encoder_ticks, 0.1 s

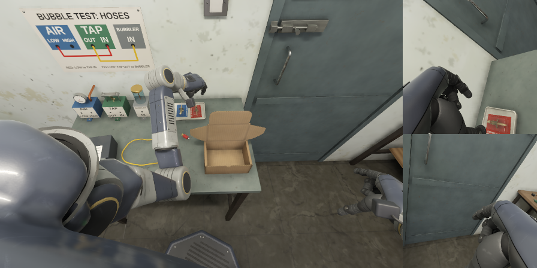R joints 27 2 1 138 27 -95 -1, 391 -241 253, 24 25 -94, 96 -16 21, 72, tips 15 -12 123, 15 105 124, 6 43 74, -10 40 66, -21 39 59. L joints -7 31 35 92 14 -80 -54, 583 289 186, 26 9 -96, -89 40 -20, 32, tips 15 -14 124, 15 -77 125, 6 -44 73, -10 -40 65, -21 -39 59. Torso joints 695. Base. Head 26 55. Camera 98 32 705, 52 25 -82, 44 -90 0
2356,2075,2060,3623,2357,971,2041,72,15,-12,123,15,105,124,6,43,74,-10,40,66,-21,39,59,1973,2405,2442,3098,2211,1139,1429,32,15,-14,124,15,-77,125,6,-44,73,-10,-40,65,-21,-39,59,695,0,0,2048,2343,2673

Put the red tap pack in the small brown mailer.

2356,2077,2060,3623,2357,969,2042,71,15,-12,123,15,106,124,6,43,74,-10,40,66,-21,40,59,2005,2430,2437,3024,2233,1135,1299,31,15,-13,124,15,-81,125,6,-44,75,-10,-40,66,-21,-39,60,694,0,0,2048,2342,2672
